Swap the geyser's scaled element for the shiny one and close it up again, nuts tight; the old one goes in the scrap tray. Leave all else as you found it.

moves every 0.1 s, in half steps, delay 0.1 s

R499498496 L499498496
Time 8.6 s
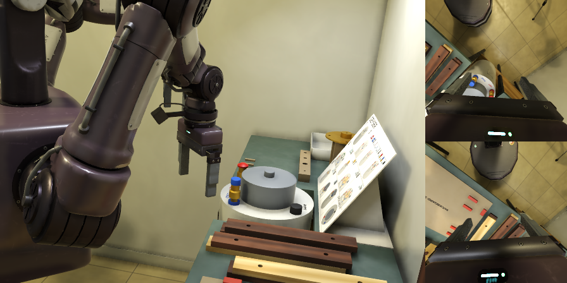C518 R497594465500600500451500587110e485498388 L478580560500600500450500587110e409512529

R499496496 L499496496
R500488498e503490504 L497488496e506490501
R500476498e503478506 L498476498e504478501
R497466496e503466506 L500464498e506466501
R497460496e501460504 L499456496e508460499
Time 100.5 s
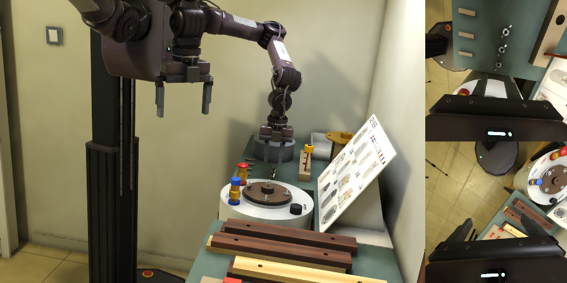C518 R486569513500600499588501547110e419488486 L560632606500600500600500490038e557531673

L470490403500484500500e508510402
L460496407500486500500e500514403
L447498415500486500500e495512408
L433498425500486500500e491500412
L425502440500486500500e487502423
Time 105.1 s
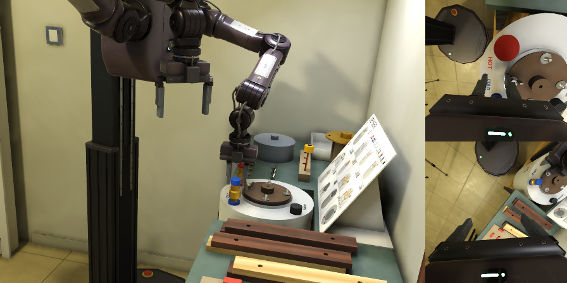C518 R486570512500600499588501547110e418488486 L527640571500600501598500479038e555539633

L515498465
L530498482
L538498499
L537498519
L531498534e514486530
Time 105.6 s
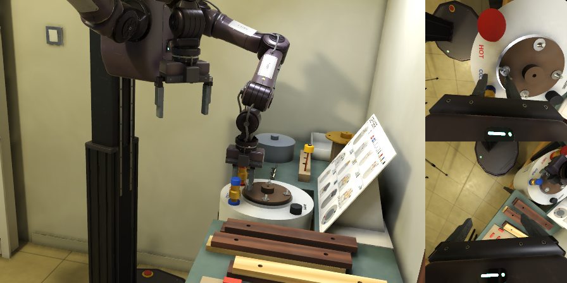C518 R486570512500600499588501547110e419488486 L532639565499600500598501479037e553539628

L517498546
L501500550
L482500543
L468498527
L462498505
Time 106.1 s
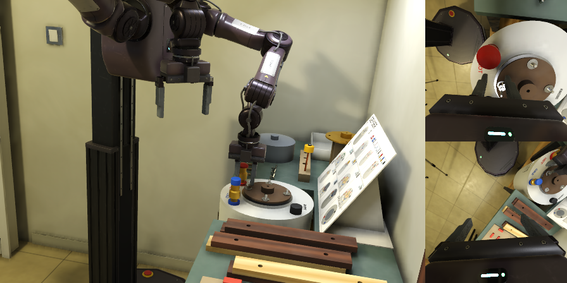C518 R486570513500600499588501547110e419488486 L533639575500600500598500479038e556537637

L462500485
L469498468
L482498458
L500498456
L517498463
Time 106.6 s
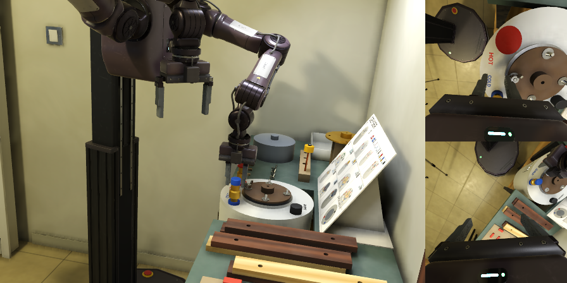C518 R486570512500600499588501547110e418488486 L526639568500600500598500479038e554539631

L530498482
L536498499
L537498519e510488517
L529498536e514488528
L515498546e515490536
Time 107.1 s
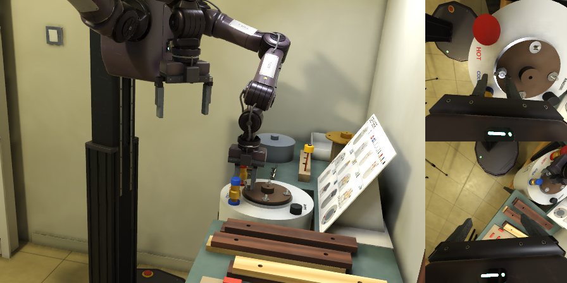C518 R486570512500600499588501547110e419488486 L534639567499600500598501479038e554538630

L501498550e514494538
L482498541
L470498527
L462500505
L462500485
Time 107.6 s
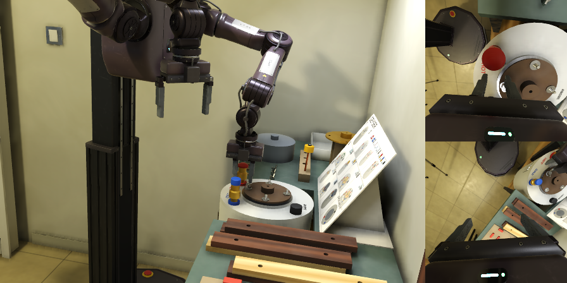C518 R486569513500600499588501547110e418488486 L531639576500600500598500479038e556537638

L469498468
L482498458
L498498458
L517498465
L532498481
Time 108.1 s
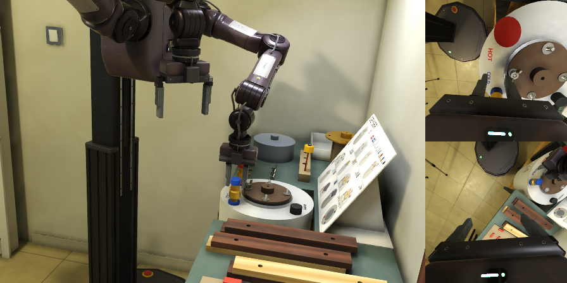C518 R486570512500600499588501547110e418488486 L527639567500600501598501479038e553539629

L536498499
L537498517
L529498534
L515498546e515488536
L502498552
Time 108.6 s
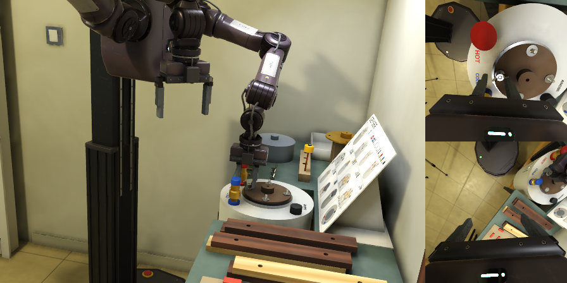C518 R486570512500600499588501547110e419488486 L535639569499600500598501479038e555538632

L482498541
L467500525
L462500505
L462500487
L469498468
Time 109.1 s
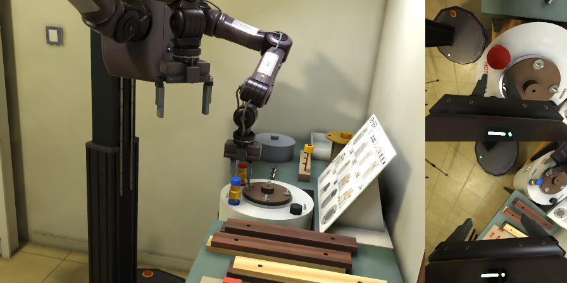C518 R486570513500600499588501547110e418488486 L529639575500600500598500479038e556538637

L482498458
L498498456
L517498463
L530498482
L536498501
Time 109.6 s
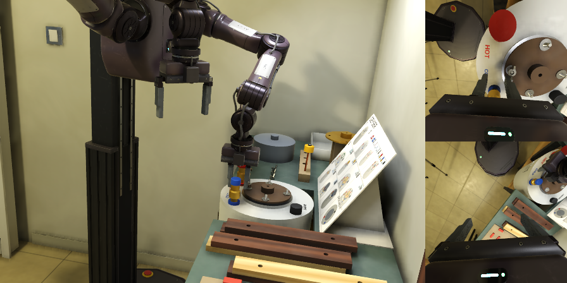C518 R486570512500600499588501547110e418488486 L529639565500600501598501479037e553539628

L537498519
L531498532
L522498525e509488517
L514500514
L505498503
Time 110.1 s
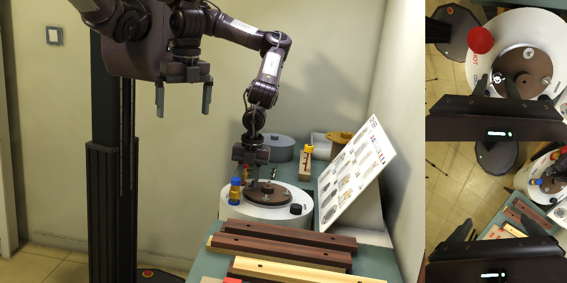C518 R486569512500600499588501547110e419488486 L537639569500600500598500479038e555537633

hold
hold
L498500502500500498462
hold
hold
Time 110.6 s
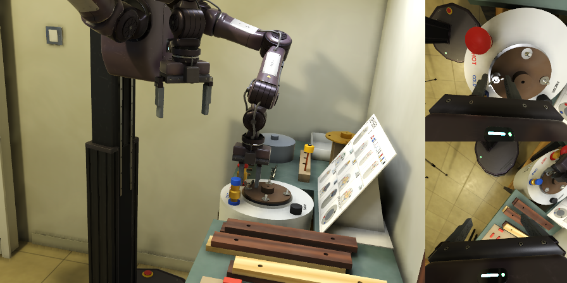C518 R486570512500600499588501547110e418488486 L537639569500600500598500479038e555536633

hold
hold
hold
hold
hold
L498498502500458500500
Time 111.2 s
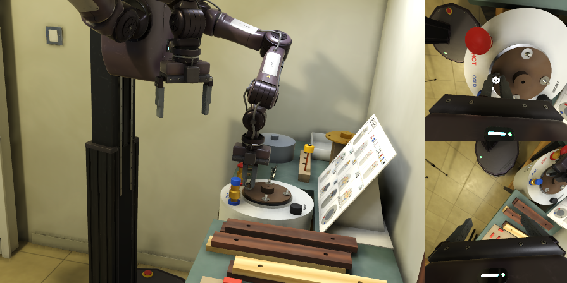C518 R486570512500600499588501547110e419488486 L537639569500600500598500479015e555537633

L498498502500414500500
L498498502498400500500
L498498502498398500500e495526511
L498498502500398500500
L498498502500406500500
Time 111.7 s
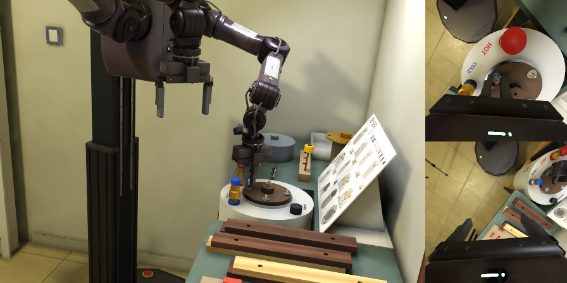C518 R486570512500600499588501547110e418488486 L537639569500600500588500548015e554543636

L498494502500442500500
L499490504
L500490502
L500496502500500500500
hold
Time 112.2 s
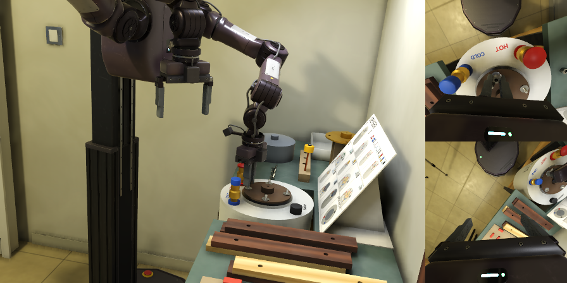C518 R486570512500600499588501547110e418488486 L537637569500600500558500581015e553546637

hold
L498488502e506482497
L501478504498502500500e508476497
L510468511500510500500e511474508
L523464521500522500500
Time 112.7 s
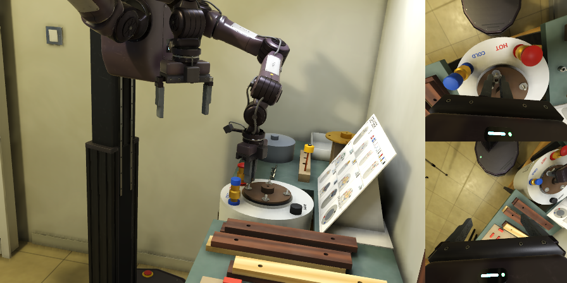C518 R486570512500600499588501547110e418488486 L537634569500600500559500581015e554543637

L546474536500530500500
L566490553500532500500
L568498563500534502500
L559500570500534500500
L544500581500534500500e506478572
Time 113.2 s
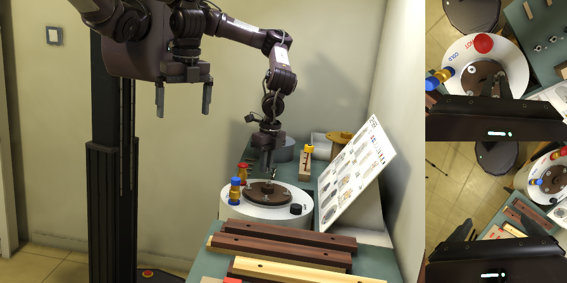C518 R486570512500600499588501547110e419488486 L552630582500600500580500560015e558536649

L533500586500534500500e503476574
L527504591500536500500e497480577
L524510594500536500500e491486576
L521514592500534500500e486486573
L521518592500534500500
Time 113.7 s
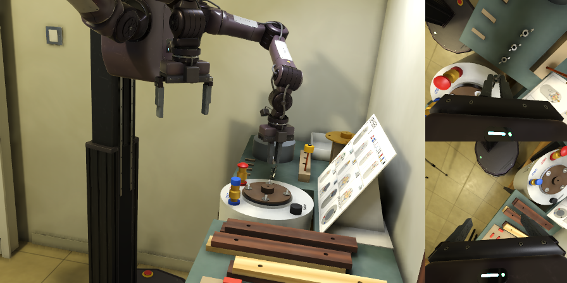C518 R486569513500600499588501547110e418488486 L560632606500600500595500530015e558531671

L521520592500534498500
L519520590500534498500
L521518590500534500500
L521520590500536500500
L521522586500536500500
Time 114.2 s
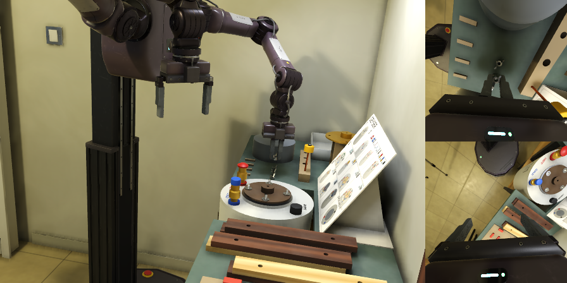C518 R486569513500600499588501547110e418488486 L567637631500600500600500498015e551528690

L517528578502532500500
L509542549500518498500e493504509
L503552522500506498500
L501538504
L498520500
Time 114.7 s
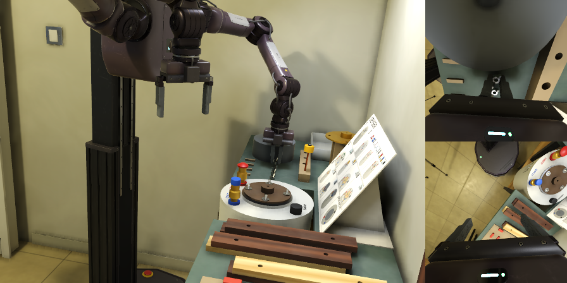C518 R486569513500600499588501547110e419488486 L570648645500600500598500479015e546529697

L498510498500500500500
L498504500
L498502500
hold
hold
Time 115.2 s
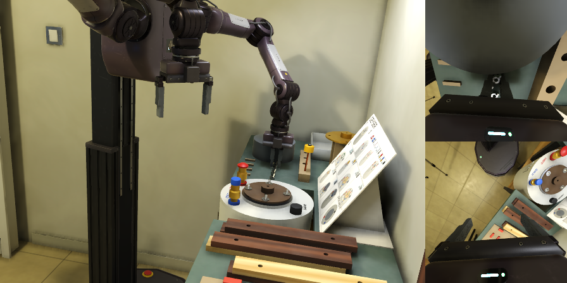C518 R486569513500600499588501547110e418488486 L570651645500600500598500479015e547530695

L498500502500500500523
hold
hold
hold
L498500500
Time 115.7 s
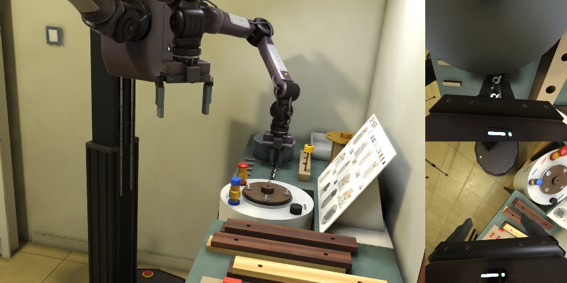C518 R486569513500600499588501547110e419488486 L570651645500600500598500479026e547530696

hold
hold
L498488500
L498478500
L498472500
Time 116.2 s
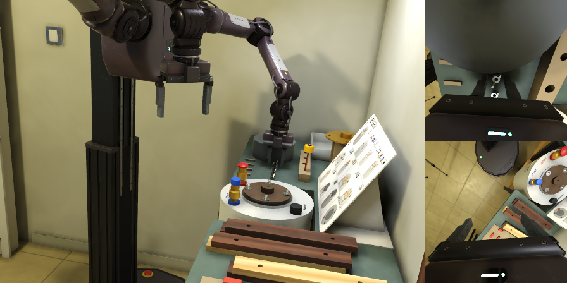C518 R486569513500600499588501547110e418488486 L570649645500600500598500479038e547530696

L498466498
L494454489500498500500
L490444471500494500500
L481454440500492500500
L473472409500494500500e538498442
